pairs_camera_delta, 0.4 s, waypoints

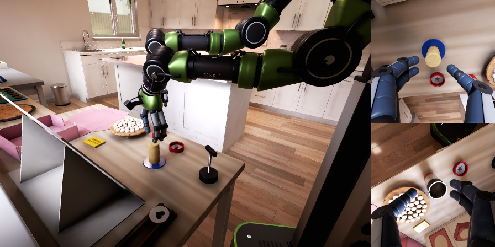R -113 -87 813, 13 96 25, 52 15 -84, 62, tips 0 -40 146, 12 39 146, -12 39 146. L -107 32 635, -2 91 41, -61 -33 72, 52, tips 0 35 145, 12 -34 147, -12 -34 147. Base. Camera 417, 3 -91 -42

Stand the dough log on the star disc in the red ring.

R: position x=-8 y=+7 z=-25 rotation rx=-0.5 ry=-19.5 rz=-6.5 grip=-1 thumb thumb_x=+0 thumb_y=+0 thumb_z=-1 index index_x=+0 index_y=+0 index_z=+0 middle middle_x=+0 middle_y=+0 middle_z=+0 | L: position x=+0 y=-1 z=+1 grip=+1 thumb thumb_x=+0 thumb_y=+0 thumb_z=+0 index index_x=+0 index_y=+0 index_z=+0 middle middle_x=+0 middle_y=+0 middle_z=+0 | base forward=+0 left=+0 turn_left=+0.0
